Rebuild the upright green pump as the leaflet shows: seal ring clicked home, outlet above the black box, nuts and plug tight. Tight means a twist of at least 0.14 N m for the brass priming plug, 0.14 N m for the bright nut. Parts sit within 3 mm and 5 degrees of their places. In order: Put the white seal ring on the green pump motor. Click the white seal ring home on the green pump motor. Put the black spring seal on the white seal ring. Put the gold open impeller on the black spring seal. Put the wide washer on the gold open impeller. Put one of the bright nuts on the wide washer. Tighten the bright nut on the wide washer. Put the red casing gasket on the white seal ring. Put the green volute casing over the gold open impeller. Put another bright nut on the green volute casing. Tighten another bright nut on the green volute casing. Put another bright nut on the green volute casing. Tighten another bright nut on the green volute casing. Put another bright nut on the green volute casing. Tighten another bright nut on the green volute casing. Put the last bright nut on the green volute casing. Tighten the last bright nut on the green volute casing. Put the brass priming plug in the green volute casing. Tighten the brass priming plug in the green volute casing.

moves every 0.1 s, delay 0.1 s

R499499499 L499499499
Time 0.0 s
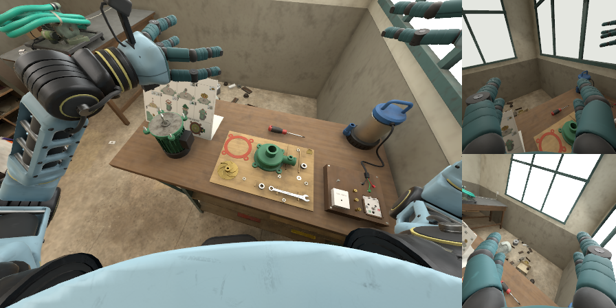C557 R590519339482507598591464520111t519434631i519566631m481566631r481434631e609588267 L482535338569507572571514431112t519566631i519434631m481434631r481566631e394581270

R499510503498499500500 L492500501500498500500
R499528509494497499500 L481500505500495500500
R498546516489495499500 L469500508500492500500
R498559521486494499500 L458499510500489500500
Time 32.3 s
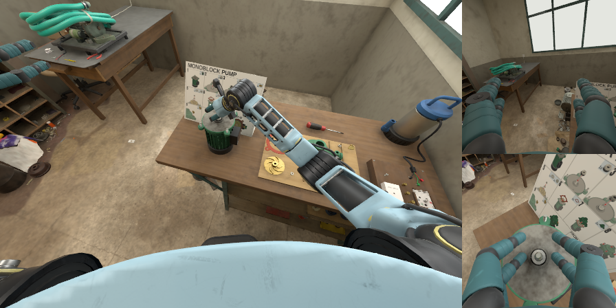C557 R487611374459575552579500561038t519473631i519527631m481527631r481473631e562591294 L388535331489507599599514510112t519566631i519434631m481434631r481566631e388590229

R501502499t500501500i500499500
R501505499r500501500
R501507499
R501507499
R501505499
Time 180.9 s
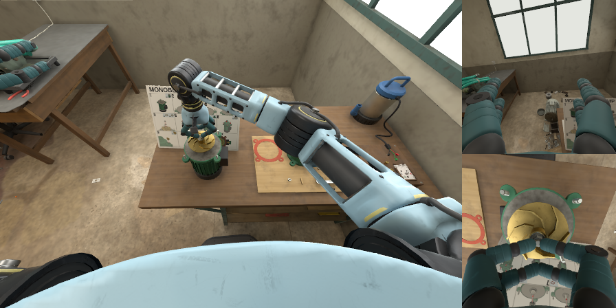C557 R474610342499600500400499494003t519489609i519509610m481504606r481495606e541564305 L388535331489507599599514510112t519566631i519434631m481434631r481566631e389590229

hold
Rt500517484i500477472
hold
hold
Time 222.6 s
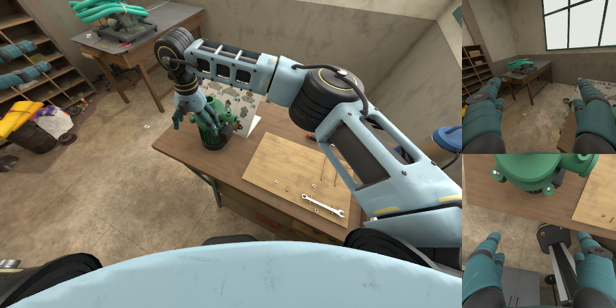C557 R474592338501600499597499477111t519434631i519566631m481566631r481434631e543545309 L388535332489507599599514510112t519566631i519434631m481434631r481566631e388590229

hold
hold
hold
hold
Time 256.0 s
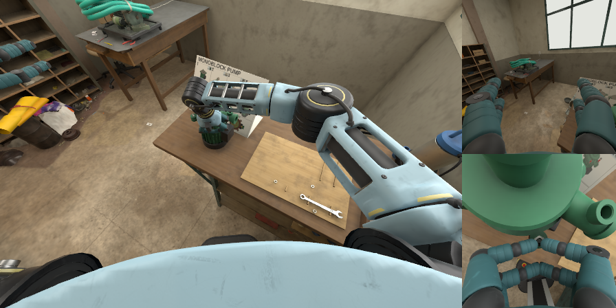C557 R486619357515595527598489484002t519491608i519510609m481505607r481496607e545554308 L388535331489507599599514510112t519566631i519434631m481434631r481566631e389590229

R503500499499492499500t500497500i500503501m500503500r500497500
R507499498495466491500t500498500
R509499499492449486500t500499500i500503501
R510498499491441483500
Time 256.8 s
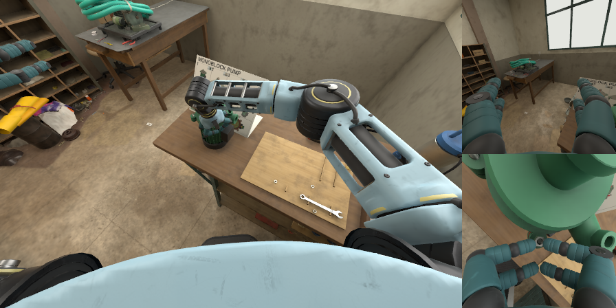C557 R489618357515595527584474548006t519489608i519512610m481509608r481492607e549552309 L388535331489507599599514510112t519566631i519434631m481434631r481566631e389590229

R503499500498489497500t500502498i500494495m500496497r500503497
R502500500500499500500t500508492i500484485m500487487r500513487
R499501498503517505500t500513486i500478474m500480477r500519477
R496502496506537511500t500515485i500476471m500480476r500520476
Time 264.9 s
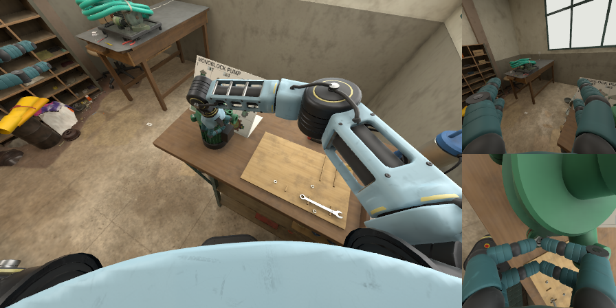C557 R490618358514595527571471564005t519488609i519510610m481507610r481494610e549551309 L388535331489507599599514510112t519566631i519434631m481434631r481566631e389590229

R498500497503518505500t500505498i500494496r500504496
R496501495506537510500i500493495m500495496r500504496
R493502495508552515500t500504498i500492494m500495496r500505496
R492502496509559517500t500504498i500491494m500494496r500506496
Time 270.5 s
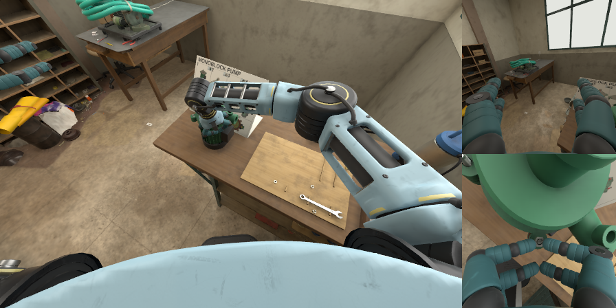C557 R489619357515595527584474548006t519489608i519512610m481508608r481493607e549552309 L388535331489507599599514510112t519566631i519434631m481434631r481566631e389591228

R505498501496475493500t500499500m500498501r500501501
Rt500501498i500495497m500498497r500502497
R502500500500499500500r500502497
R499500498503518505500t500503499i500495498m500496497r500504497
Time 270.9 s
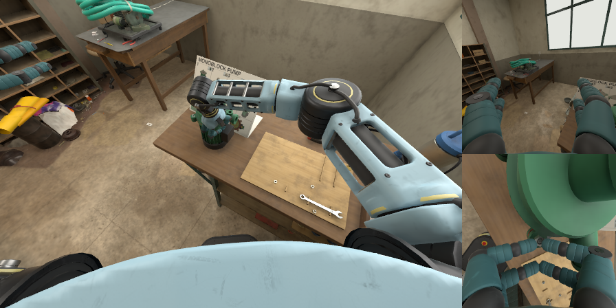C557 R490619358515595527570471565002t519491608i519509607m481506608r481494608e549552309 L388535331489507599599514510112t519566631i519434631m481434631r481566631e389591229

R496501496506537511500
R494502496508552515500
R492502497509559517500
R492502498509562518500i500499500
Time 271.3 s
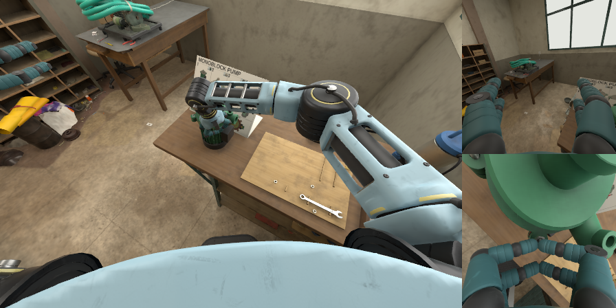C557 R488619357514595527594479525000t519491608i519506607m481506608r481494608e548553309 L388535331489507599599514510112t519566631i519434631m481434631r481566631e389591229

R492502499509560517500
R495501500507545513500t500501500i500501501m500499499r500501499
R498500499503523507500t500499500i500504502m500503500r500497500
R503500498499493498500t500497501i500506503m500506501r500494501
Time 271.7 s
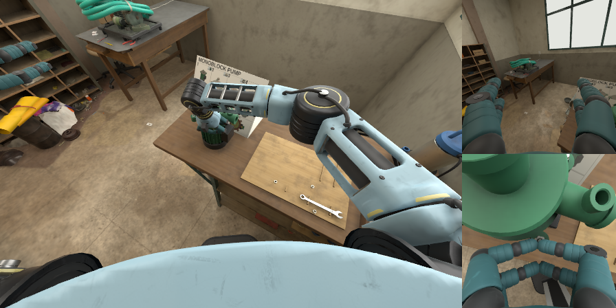C557 R485620357515595527596493473000t519491609i519506606m481507609r481493608e546555308 L388536331489507599599514510112t519566631i519434631m481434631r481566631e389591229

R508500498495467491500t500497500i500506503
R511499498492449486500i500506503
R511498500491441483500t500499500i500506503
R511497502491438482500i500503502
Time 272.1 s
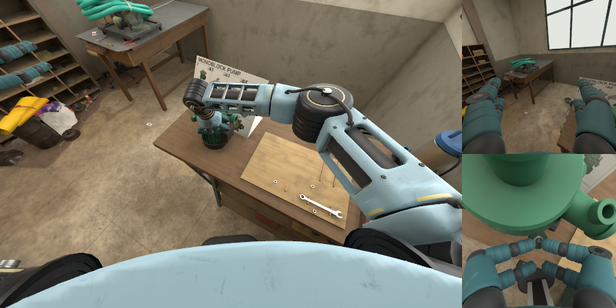C557 R487619357514595527597481516008t519488609i519512609m481512610r481488609e547553309 L388535331489507599599514510112t519566631i519434631m481434631r481566631e389591229

R510497503491441483500i500500501
R507498502493456488500i500499500
hold
hold
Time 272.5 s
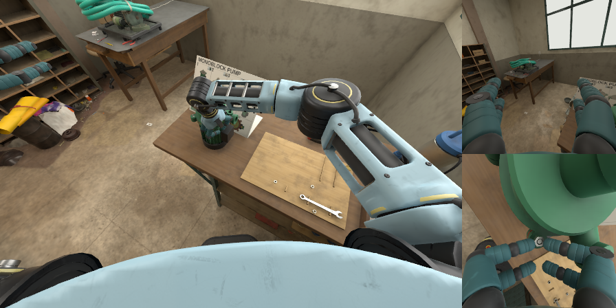C557 R490619358515595527573471561009t519488609i519513610m481512610r481488609e549552309 L388535331489507599599514510112t519566631i519434631m481434631r481566631e389591228

hold
hold
hold
Rt500505500i500495500m500494500r500505500
R502499499
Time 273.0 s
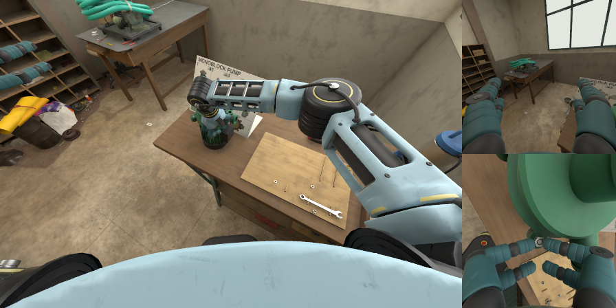C557 R490619358514595527570471566008t519488609i519513610m481512610r481488609e549551309 L388535331489507599599514510112t519566631i519434631m481434631r481566631e389591228

Rt500501500i500495500r500505500
R501500499501503501500t500499499i500499499m500496499r500505500
R499501498503519505500t500507494i500489491m500491492r500509493
R496502496505537510500t500514488i500481481m500483482r500516483
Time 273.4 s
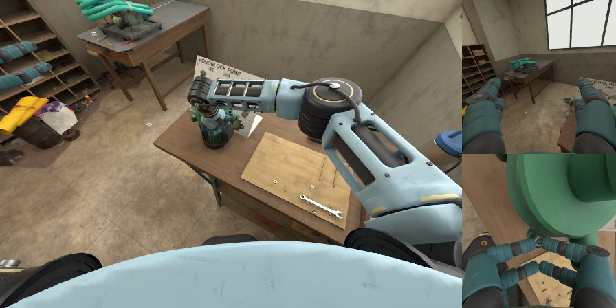C557 R490619358514595527573471562004t519490609i519510610m481506609r481494609e549551309 L388535331489507599599514510112t519566631i519434631m481434631r481566631e389591229

R493502495508552515500t500518484i500476472m500479474r500520474e493510498
R492502496509559517500m500480476r500519477
R491502497509561518500m500481478r500519479
R491502499509559517500t500513489i500480480m500484485r500515486
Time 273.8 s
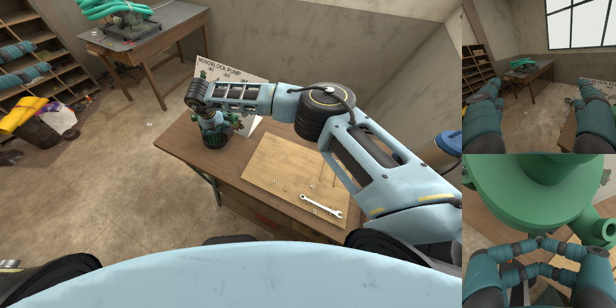C557 R487619357515595527598483507003t519491608i519510610m481504607r481495606e547554309 L388535331489507599599514510112t519566631i519434631m481434631r481566631e389591229

R494501500507544513500t500505497i500492495m500494496r500506496
R498501500504523507500t500498500i500502500m500501500r500499500
R503501499499492498500t500496500i500504500m500503499r500497499
R507500499495466491500m500502499r500498499
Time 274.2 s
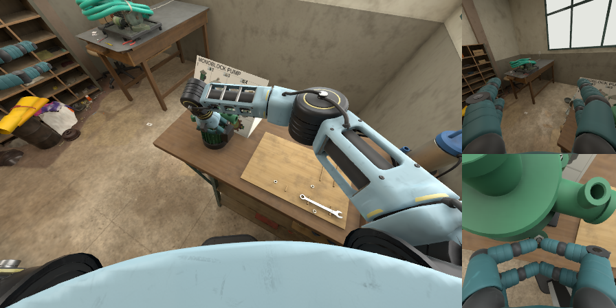C557 R485620357515595527596493474004t519490608i519510609m481507608r481493607e546555308 L388535331489507599599514510112t519566631i519434631m481434631r481566631e389591229

R510499499492449486500i500503501
R511497500491441483500
R511496502490438482500t500501500m500503500r500498500
R510496503491441483500t500504500i500494499m500497502r500503502
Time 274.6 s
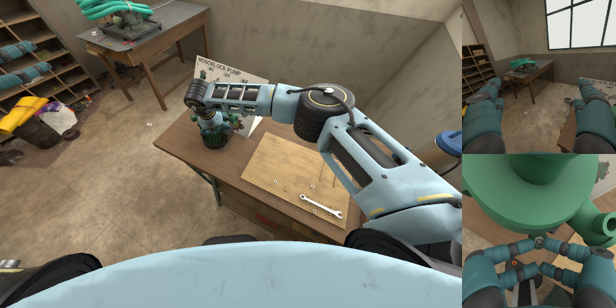C557 R488619357515595527595479524010t519487608i519513610m481508607r481492607e548554308 L388535331489507599599514510112t519566631i519434631m481434631r481566631e389591228

R507498502493457488500m500497502
R505498501496475493500t500504501r500503502
R503499500t500502498i500495496m500497497r500503498
R501500499500499500500t500508493i500485487m500487488r500512489
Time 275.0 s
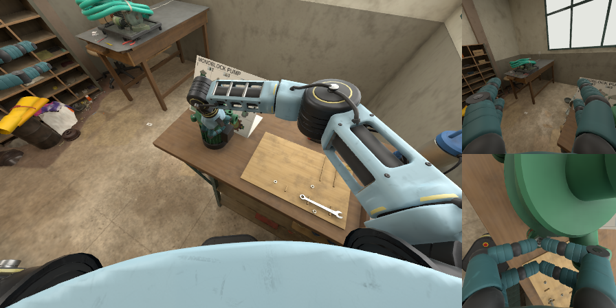C557 R490619358515595527570471565003t519491609i519510610m481507609r481493609e549552309 L388535331489507599599514510112t519566631i519434631m481434631r481566631e389591229

R499501498503518505500t500513487i500478476m500481478r500519478
R496501496506537511500t500514486i500476472m500480477r500520477
R493502495508552515500t500515486m500480478r500520478
R492502496509559517500
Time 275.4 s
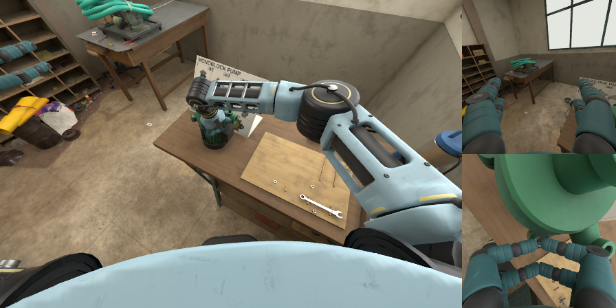C557 R489619357515595527588475540002t519491608i519510610m481504606r481495606e548553309 L388535331489507599599514510112t519566631i519434631m481434631r481566631e389591229

R491502497509561518500
R491501499509559517500t500512490i500480480m500484485r500516485
R494501500506544513500t500505497i500492495m500494496r500506496
R497500499503523507500t500499499i500501500m500501500r500499500
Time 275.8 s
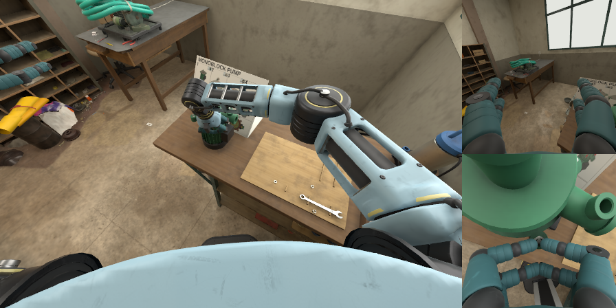C557 R486620357515595527598489484003t519491608i519510609m481505607r481495607e546554308 L388535331489507599599514510112t519566631i519434631m481434631r481566631e389591229

R502500499499492499500t500498499i500503500m500503499r500497499
R507500498495466491500t500498499m500502499r500498499
R510499499493449486500t500499500i500503501
R511498500491441483500
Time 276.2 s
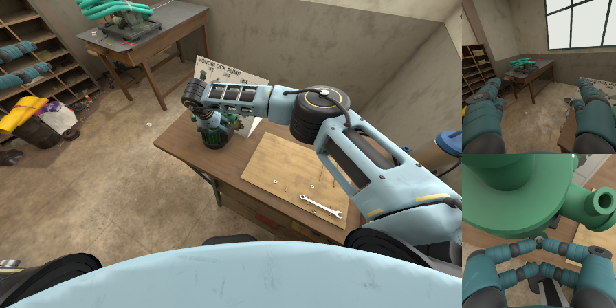C557 R487620357515595527599485499007t519489608i519512609m481508607r481492607e547554308 L388535331489507599599514510112t519566631i519434631m481434631r481566631e389591228

R511497501491438483500m500502500r500498500
R511497503491441483500t500504501i500494499m500497502r500503502
R508497502493457488500
R505498501496475493500t500500501m500497502r500503502
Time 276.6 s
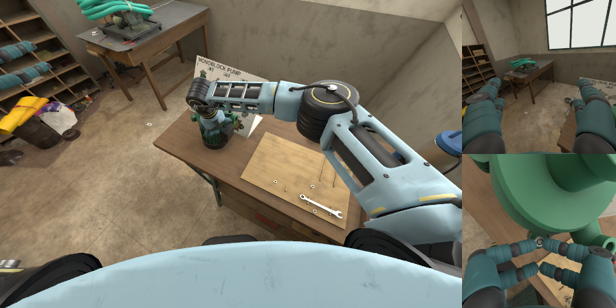C557 R489619357515595527580473554004t519490608i519511610m481507608r481492608e549552309 L388535331489507599599514510112t519566631i519434631m481434631r481566631e389591229

Rt500502499i500494496m500497498r500503498
R501500500500499500500t500509493i500485486m500488488r500512488
R499501498503518505500t500514487i500478476m500481478r500519478
R496502496506537511500t500515485i500476472m500480477r500520477
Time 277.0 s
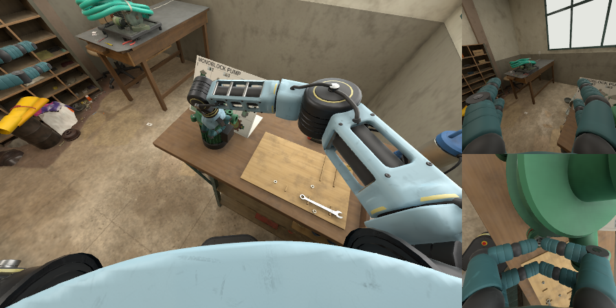C557 R490619358514595527571471564002t519491608i519510610m481505607r481495607e549551309 L388535331489507599599514510112t519566631i519434631m481434631r481566631e389591229

R493502496508552515500t500516485i500476471
R492502497509559517500m500481479r500519479
R491502498509562518500
R491502499509559517500t500513489i500480479m500484485r500516485
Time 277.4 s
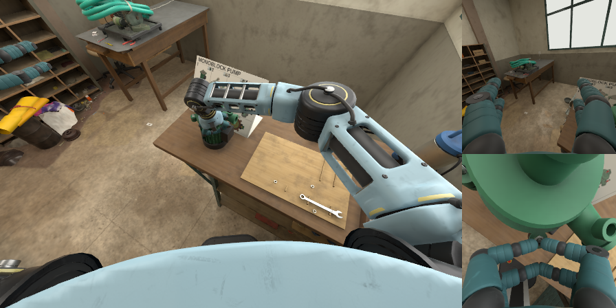C557 R487619357515595527597480516002t519491608i519510610m481504606r481495606e548553309 L388535331489507599599514510112t519566631i519434631m481434631r481566631e389591229

R494501500506544513500t500505497i500492495m500494496r500506496
R497501500503522507500t500499499i500501500m500501500r500499500
R502501499499492499500t500497499i500503500m500503499r500497499
R507500498495466491500m500502499r500498499
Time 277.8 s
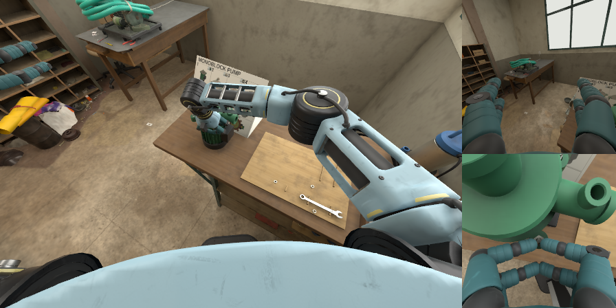C557 R485620357515595527596492474004t519490608i519510609m481507607r481493607e545555308 L388535331489507599599514510112t519566631i519434631m481434631r481566631e389591229

R510499499492449486500t500499500i500503501
R511498500491441483500
R511497501491438483500m500501500r500499500
R511497503491441483500t500504501i500494499m500497502r500503502
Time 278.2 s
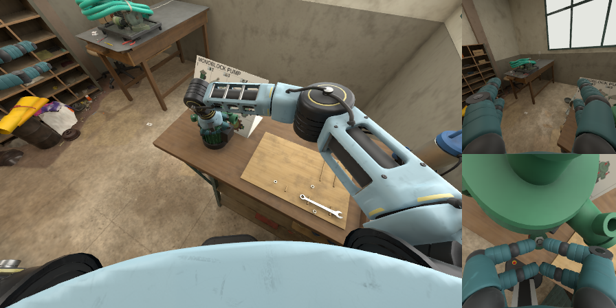C557 R488619357515595527592477532007t519489608i519513610m481508607r481492606e548553309 L388535331489507599599514510112t519566631i519434631m481434631r481566631e389591228

R508497502493457488500i500494499
R505498502496475493500t500502501m500497502r500503502
Rt500502498i500495496m500497498r500503498
R501500500500499500500t500509492i500485486m500488488r500512488
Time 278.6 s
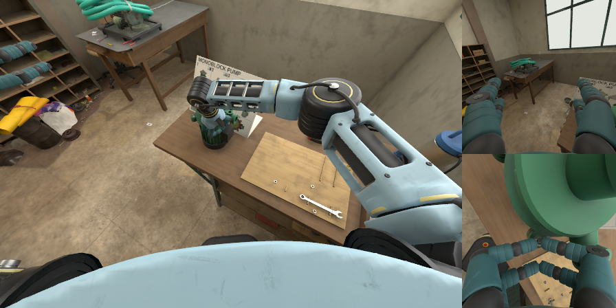C557 R490619358515595527571471564003t519491609i519510611m481507609r481493609e549551309 L388535331489507599599514510112t519566631i519434631m481434631r481566631e389591229

R499501497503518505500t500514486i500478475m500481478r500519478
R496501496505534510500t500515485i500476472m500480476r500520476
R497501496505533509500t500516486m500480479r500520479
Rr500519480
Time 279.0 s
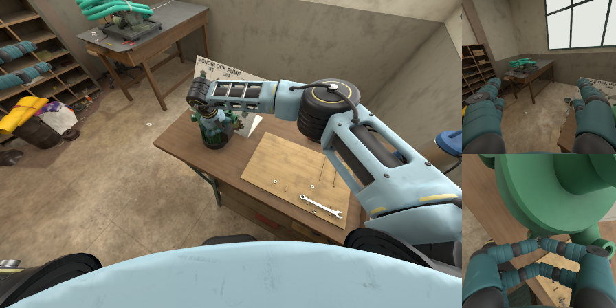C557 R489619357515595527583474548002t519491608i519510610m481504606r481495606e549552309 L388535331489507599599514510112t519566631i519434631m481434631r481566631e389591229

hold
R501500499i500476471
R501500499500501501500
hold
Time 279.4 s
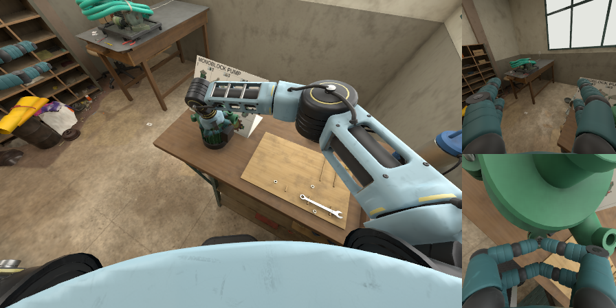C557 R489619357515595527590475537002t519491608i519510610m481504606r481495606e548552309 L388535331489507599599514510112t519566631i519434631m481434631r481566631e389591229

R501500499500503502500
R498501498503519506500
R495501498506538511500
R493502498508552515500e492512497
